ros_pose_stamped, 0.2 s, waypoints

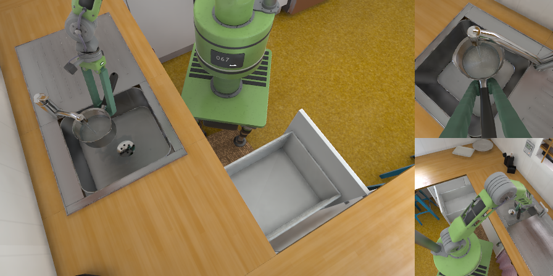R 544 -424 964, 33 -4 -94, -12 -99 0, 20. Camera 957 47 1788, -39 -7 -92, -16 99 -1
pose: {position: {x: 0.5444, y: -0.4242, z: 0.9637}, orientation: {x: 0.983, y: -0.061, z: 0.171, w: 0.009}}
gripper: {position: 0.0202}

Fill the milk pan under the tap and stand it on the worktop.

pose: {position: {x: 0.5448, y: -0.4246, z: 0.9658}, orientation: {x: 0.982, y: -0.058, z: 0.177, w: 0.010}}
gripper: {position: 0.0010}
